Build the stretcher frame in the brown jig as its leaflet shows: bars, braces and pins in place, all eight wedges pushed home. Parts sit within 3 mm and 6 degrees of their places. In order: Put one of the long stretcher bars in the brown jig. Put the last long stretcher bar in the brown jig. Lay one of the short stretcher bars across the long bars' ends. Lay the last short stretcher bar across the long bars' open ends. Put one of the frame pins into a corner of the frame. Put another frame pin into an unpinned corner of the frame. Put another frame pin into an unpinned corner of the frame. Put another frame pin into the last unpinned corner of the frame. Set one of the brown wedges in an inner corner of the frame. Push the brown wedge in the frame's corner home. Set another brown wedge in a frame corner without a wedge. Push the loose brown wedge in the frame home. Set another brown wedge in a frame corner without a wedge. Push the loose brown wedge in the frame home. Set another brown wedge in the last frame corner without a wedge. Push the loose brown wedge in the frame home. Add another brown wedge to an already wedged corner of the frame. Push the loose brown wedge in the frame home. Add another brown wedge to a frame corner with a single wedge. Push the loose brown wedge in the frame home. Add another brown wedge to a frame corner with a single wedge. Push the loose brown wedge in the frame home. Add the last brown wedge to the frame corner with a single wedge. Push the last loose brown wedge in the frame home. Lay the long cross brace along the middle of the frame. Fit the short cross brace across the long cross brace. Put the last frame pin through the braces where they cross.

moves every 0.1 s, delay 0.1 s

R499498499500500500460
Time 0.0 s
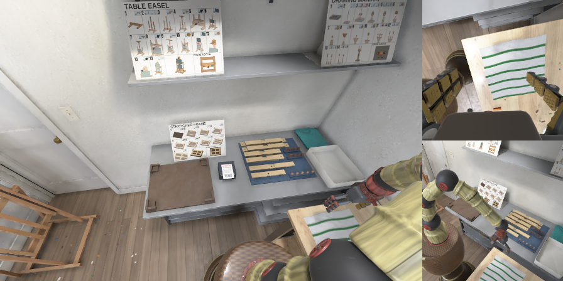C548 R652691316500600500600500500132e592548274

R495496507500504500460
R488493520500511500460
R480489534500519500500
R475486545500524500500
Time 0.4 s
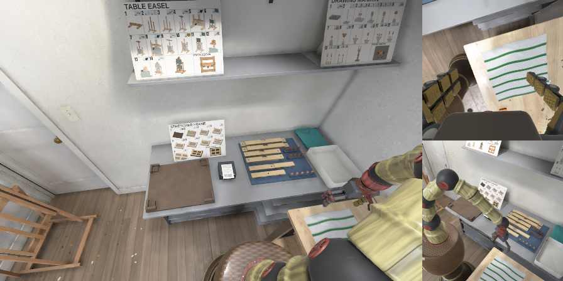C548 R648689325500600500599500484131e589547278

R473484550501526500460
R472484551501527500460
R472484551501527500460
R472484551501527501460
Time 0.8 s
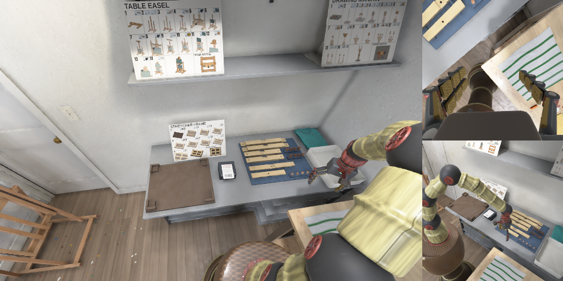C548 R637683347501600500584499446100e583547285

R472484551501528501460
R473484552501528500460
R472485552501527500464
R472484551501527501500
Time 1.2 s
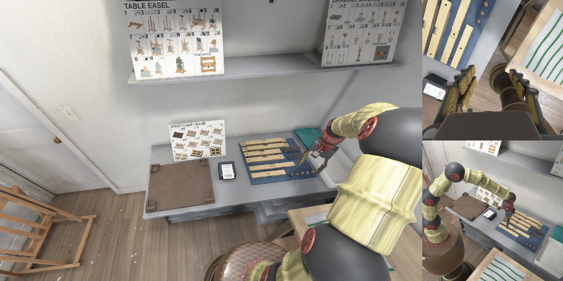C548 R625677370501600499555499416063e579550295

R473484550501527501500
R474485547501526500500
R478488538501521500500
R484490527502515500500
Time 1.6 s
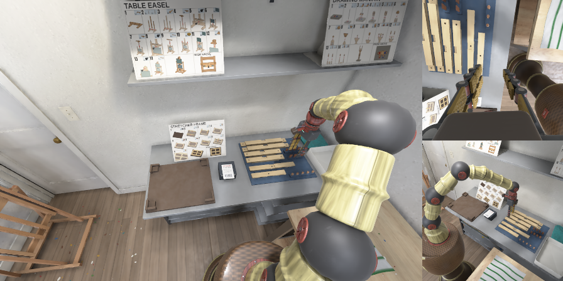C549 R614671390501600499520499402045e576554305

R491494514502509500500
hold
hold
hold
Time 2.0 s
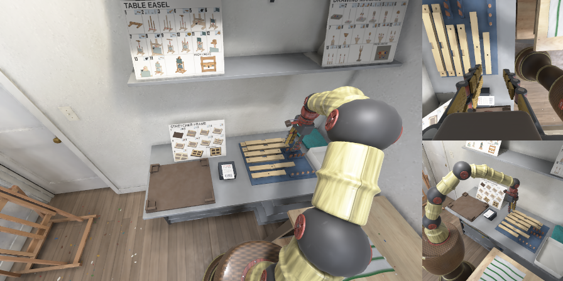C549 R612670394501600500512500401045e575554306

hold
hold
R498498499
R497496498
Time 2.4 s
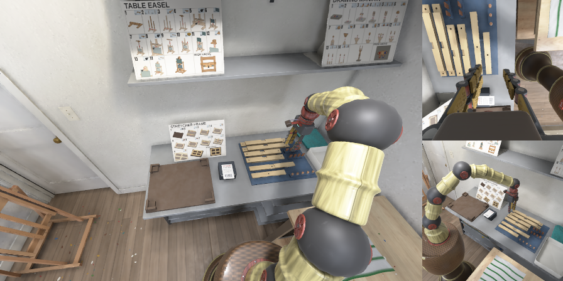C549 R612670394500600501512500401045e575555306

hold
hold
hold
hold
B502500500
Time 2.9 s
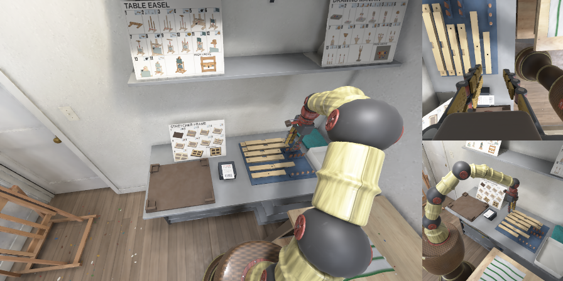C549 R612669394500600501512501401045e575554306

R499498499 B506500500
B512499500
B518498500
B523498500
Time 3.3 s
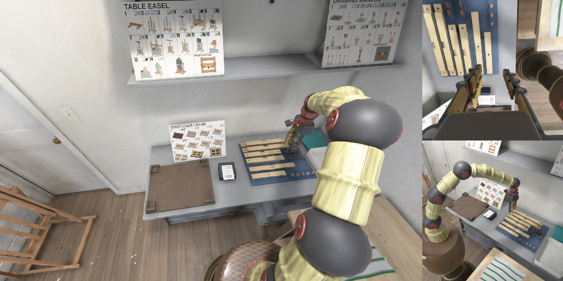C548 R612669395500600501512501401045e575555309

B527498500
B531498500
B533498500
B534498500
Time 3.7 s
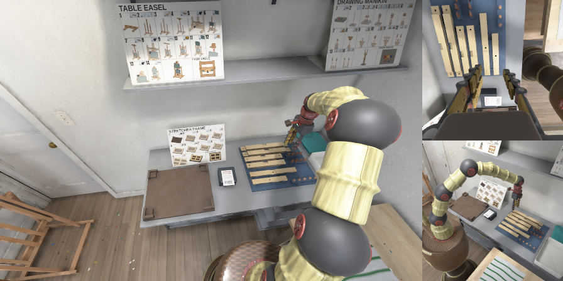C549 R612670395500600501512501401045e575555307

B535498500
B534498500
B531498500
B527498499
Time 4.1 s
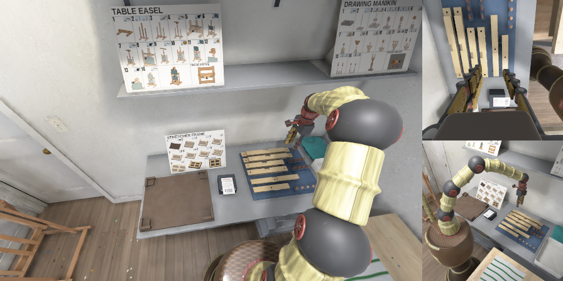C549 R612669394500600501512500401045e575554307

R499497497500500500500 B523498499
B518499500
B512499500
B506500500
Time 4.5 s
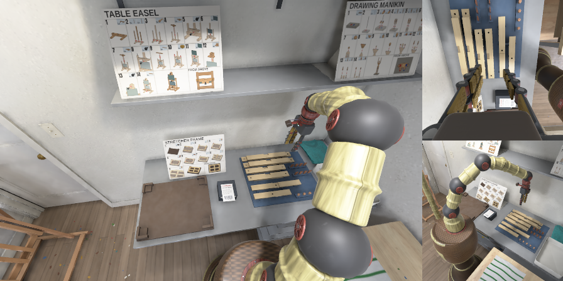C549 R612669393500600500512500401045e575554305

hold
hold
hold
hold
